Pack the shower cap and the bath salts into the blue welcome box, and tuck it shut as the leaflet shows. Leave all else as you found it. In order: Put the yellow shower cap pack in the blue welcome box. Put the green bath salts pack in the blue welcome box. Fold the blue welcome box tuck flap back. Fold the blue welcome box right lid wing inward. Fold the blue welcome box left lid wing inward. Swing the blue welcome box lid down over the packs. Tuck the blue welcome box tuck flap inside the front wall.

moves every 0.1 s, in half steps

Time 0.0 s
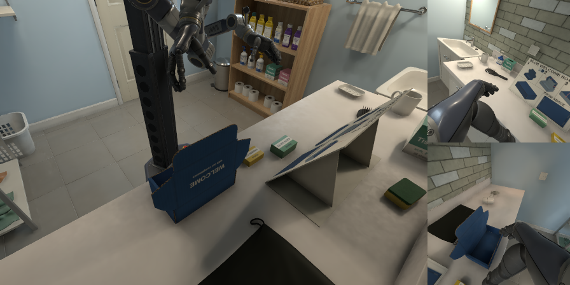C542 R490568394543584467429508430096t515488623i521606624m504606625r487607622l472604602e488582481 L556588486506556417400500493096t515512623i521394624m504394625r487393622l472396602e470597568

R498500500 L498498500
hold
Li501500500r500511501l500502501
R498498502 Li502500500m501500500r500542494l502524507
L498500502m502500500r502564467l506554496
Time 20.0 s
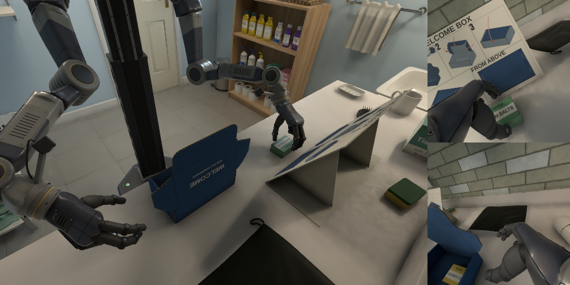C542 R457609313557567548564500423075t515502625i524592626m506592625r490540566l478539560e410569384 L566632401495596474437517576068t515495624i524411626m507411626r490460566l479461559e487597472

L498536502
L498522502
L500508502500500500500
hold
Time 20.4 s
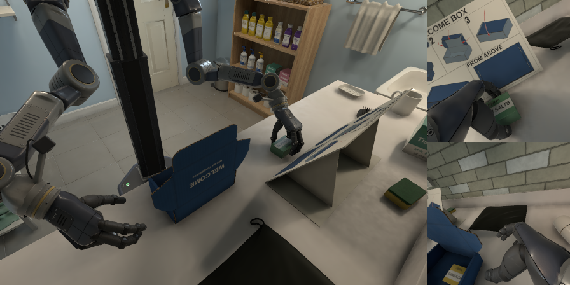C542 R457609313557567548564500423075t515502625i524592626m506592625r490540566l478539560e410569384 L566636401495596474437517576069t515495624i524411626m507411626r490460566l479461559e486597472

hold
L498498502t500496500i500503500m500504500
Lt500495500i500504500m500505500
Li500504500m500505500
Lt500496500i500504500m500505500
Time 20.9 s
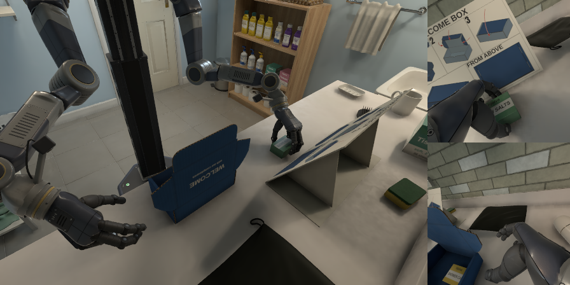C542 R457609313557567548564500423075t515502625i524592626m506592625r490540566l478539560e410569384 L566636401495596474437517576061t515491624i524415626m507416626r490460566l479461559e486597472

Lt500501500i500504500m500506500
Li500504500m500506500
Li500505500m500506499
Li500505500m500506499
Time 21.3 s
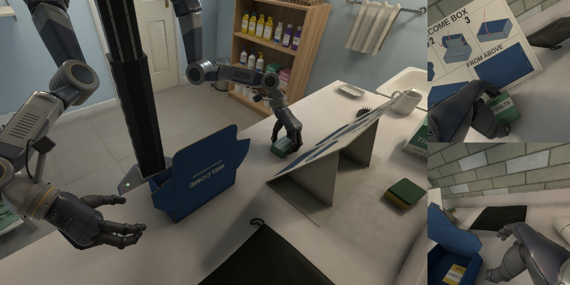C542 R457609313557567548564500423075t515502625i524592626m506592625r490540566l478539560e410569384 L566636401495596474437517576056t515491625i524419626m507421626r490460566l479461559e486597472

Li500505500m500501500
Li500506500
Li500502500
L498498502t500491500i499503499m499505499r500500499
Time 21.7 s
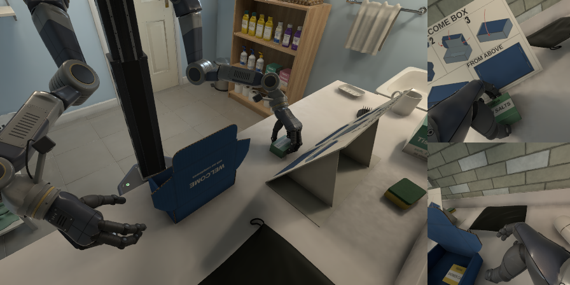C542 R457609313557567548564500423075t515502625i524592626m506592625r490540566l478539560e410569384 L566636401495596474437517576054t515493624i524424626m507423626r490460566l479461559e487597472

Lt501483499i499506499m499508498r500500497l500499498
Lt501477498i499510498m499511497l501500497
L500494502r500500497l501499497
L500476502t501478497i499512498m500511497r500500497l501499497
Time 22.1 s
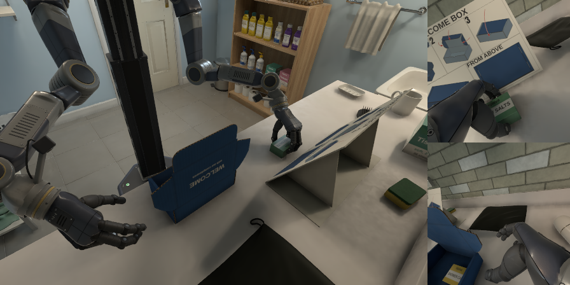C542 R457609313557567548564500423075t515502625i524592626m506592625r490540566l478539560e410569384 L566636401495596474437517576051t515490625i524424625m506425625r490460563l479461557e486597472

L500454500r500500497
L498428500r500500497l500500498
L492412500r500500497l500500498
L474420498
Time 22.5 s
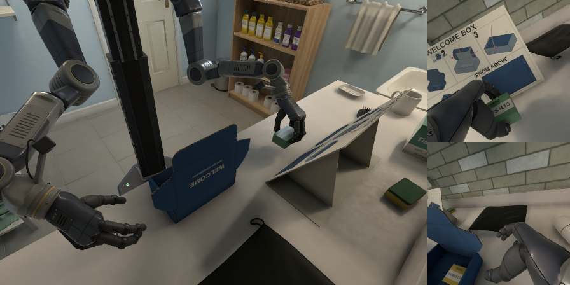C542 R457609313557567548564500423075t515502625i524592626m506592625r490540566l478539560e410569384 L566622401495596474437517576050t514491624i524425625m506426625r490460560l479460554e488597471

L452442495i499511498r500499497l500499498
L424470491
L404488488
L396496486
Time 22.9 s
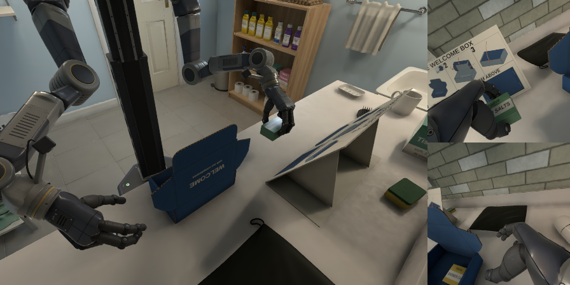C542 R457609313557567548564500423075t515502625i524592626m506592625r490540566l478539560e410569384 L550614398495596474437517576050t514491624i524425625m506426625r490459557l479459552e481599475

L396498482t502478497r500499499l500499499
L398500476
L405500468
L411500460
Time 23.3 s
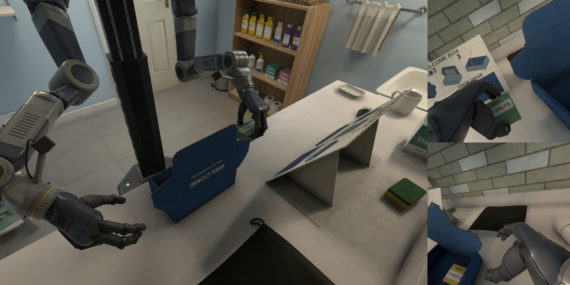C542 R457609313557567548564500423075t515502625i524592626m506592625r490540566l478539560e410569384 L528614393495596474437517576050t515491624i524425625m506426625r490458556l478458551e473601484

L415498450
L417498441
L421500435
L425500431
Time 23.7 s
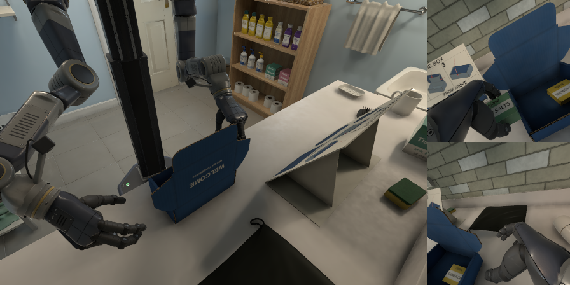C542 R457609313557567548564500423075t515502625i524592626m506592625r490540566l478539560e410569384 L510614380495596474437517576050t515491624i524425625m506426625r490458556l478458551e473601482

L425500429
L425500427
L431498433
L457498459
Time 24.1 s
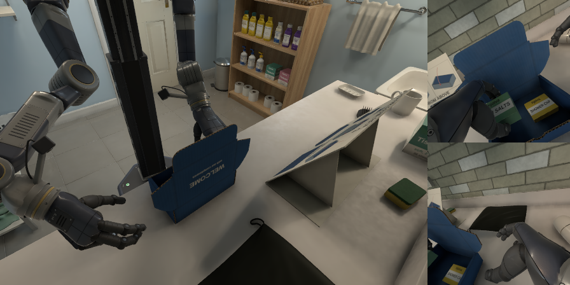C542 R457609313557567548564500423075t515502625i524592626m506592625r490540566l478539560e410569384 L495615363495596474437517576050t515491624i524425625m506426625r490458556l478458551e474599470

hold
hold
hold
hold
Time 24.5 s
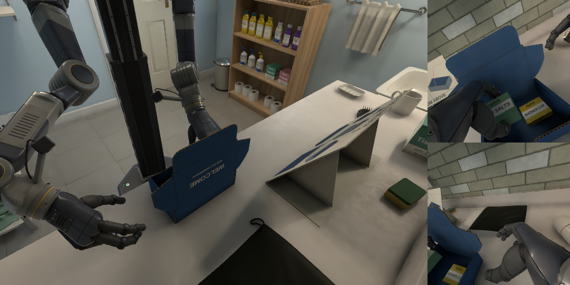C542 R457609313557567548564500423075t515502625i524592626m506592625r490540566l478539560e410569384 L493615362495596474437517576050t515491624i524425625m506426625r490458556l478458551e474598469

hold
hold
L502498502
hold
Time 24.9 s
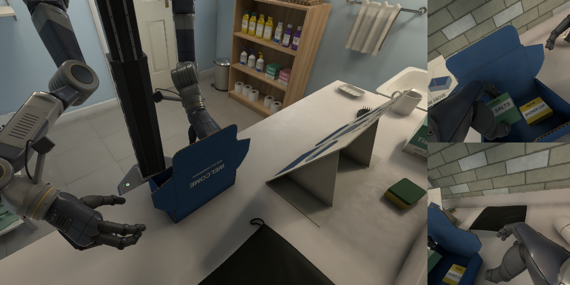C542 R457609313557567548564500423075t515502625i524592626m506592625r490540566l478539560e410569384 L493615362495596474437517576050t515491624i524425625m506426625r490458556l478458551e474598469

hold
L500496504500498500500
hold
R508498510t500506500i500493500m500492500 L500512502t502471495i499514497m500513496r499499499
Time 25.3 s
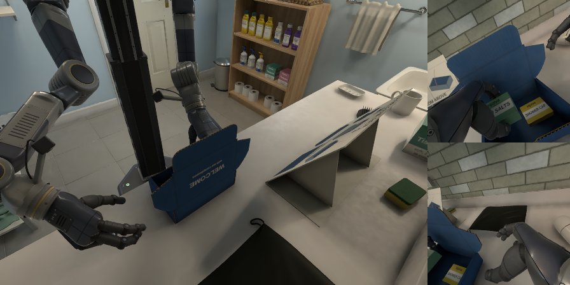C542 R457609313557567547564500423075t515502625i524591626m506592625r490540566l478539560e410569384 L493615362495596474437517575050t515491624i524425625m506426625r490458556l478458551e474598469

R524498524t500510500i500489500m500488500 L504538500t502469495i499515497m500514496
R533498535t500510500i500489500m500488500 L508556502
R535498537t500509500i500491500m500495500 L508558502
R531498533t500507500m500496500e524508524 L506552502
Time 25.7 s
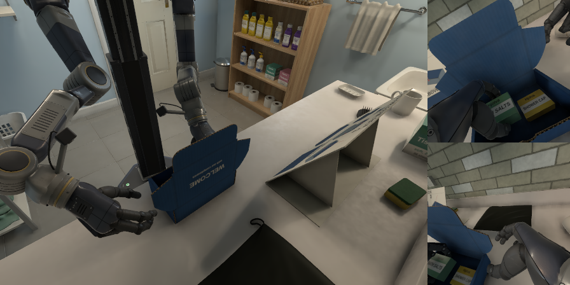C542 R464609319557567547564500423051t515513625i524578626m506579625r490540566l478539560e415573390 L495627361495596474437517575050t514490624i524425625m507426625r490457556l478458551e474599472

R523498528t500504499i500497499m500496499l501500499e520506520 L504544500
R514498522t500500499i500499500m500498500l501500500e512506514 L502538500
R504498514t500504499i500497499m500497499 L500532502
R494498514t500501500i500501500m500500501 L500524502
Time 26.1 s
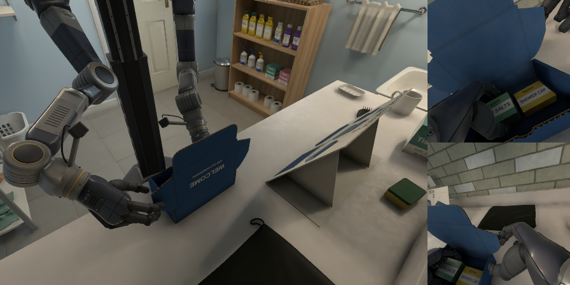C542 R466609323557567547564500423043t515517624i524575625m506576625r490540566l479539560e418574395 L495635361495596474437517575050t514490624i524425625m507426625r490457556l478458551e474599473

R484498520i500501500 L498514502
R482500526m500501500 L498510504500500500500
R484502528 L500510504
R485502530
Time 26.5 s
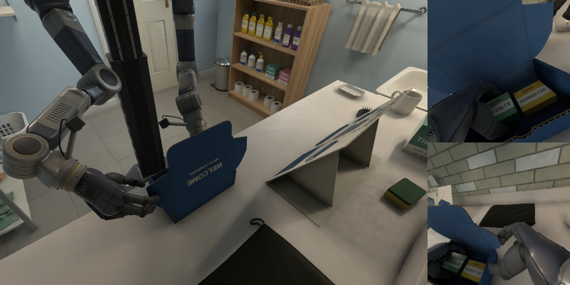C542 R462609328557567547564500423046t515517624i524578625m506578625r490540566l479539560e418578399 L495635361495596473437517576050t514490624i524425625m507426625r490457556l478458551e474599473

R491500532
R495500534i500498500
R501500536
R507500536i501496500 Lt504469494
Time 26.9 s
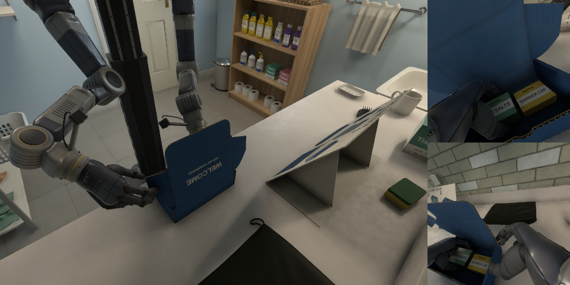C542 R461609335557567547563500422046t515517624i523579625m506577625r490540566l479539560e418582405 L495635361495596474437517576050t514490624i524425625m507426625r490457556l478458551e474599473

R513500534i501496500
R517500532i501495500
R523498530
R518498518i501495499
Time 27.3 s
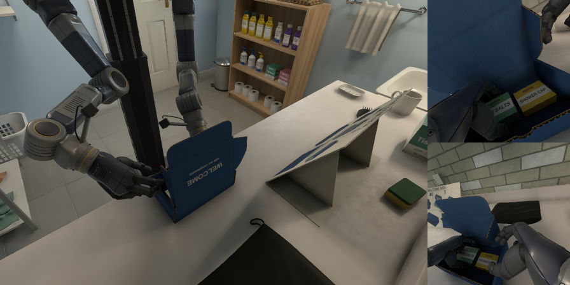C542 R465609341557567547563500423044t515517624i524576625m506577625r490540566l479539560e418585411 L495635361495596474437517576050t515490624i524425625m507426625r490457556l478458551e474599473

R506498502
R492498482i501499500
R483498466
R481498456i500502501
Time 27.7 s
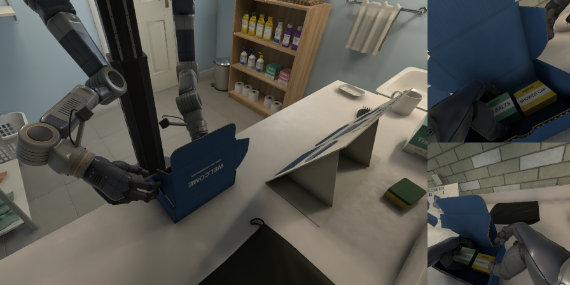C542 R462609335557567548564500423043t515517624i524574625m506577625r490540566l479539560e418583407 L495636361495596473437517576050t515490624i524425625m507426625r490457556l478458551e474599473

R487496450
R495496460i500502500
R498498482i500502500
hold
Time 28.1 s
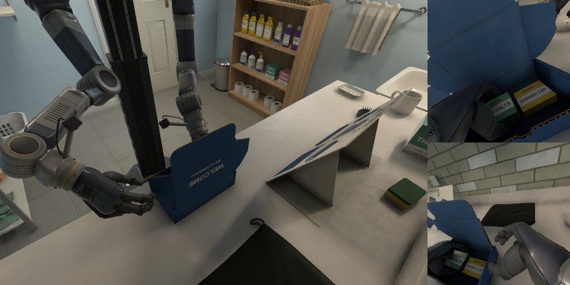C542 R461609329557567548564500423045t515517624i524576625m506577625r490540566l479539560e417579399 L495635361495596474437517576050t515490624i524425625m507426625r490457556l478458551e474599473

R500498502
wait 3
R502500500
hold
hold
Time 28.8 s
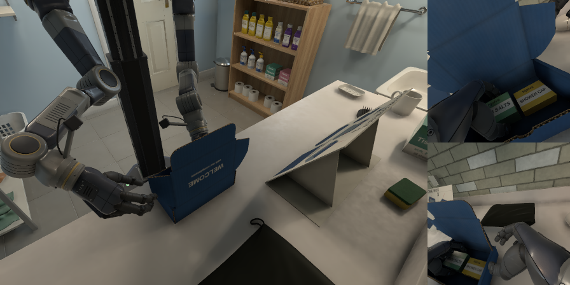C542 R462609328557567548564500423045t515517624i524576626m506577625r490540566l479539560e417579399 L495636361495596473437517576050t515490624i524425625m507426625r490457556l478458551e474599473

hold
Rt500505500i499494500m500496500 L500506504t502484499i499508499m499507498
R498498502 L500504504t500501500i500501500m500501500
R494498498i500494500m500496500 L500502504t500502500i500499500m500499500
R488500496t500504500i500494500m500496500 L498498504t500502500i500497500m500497500
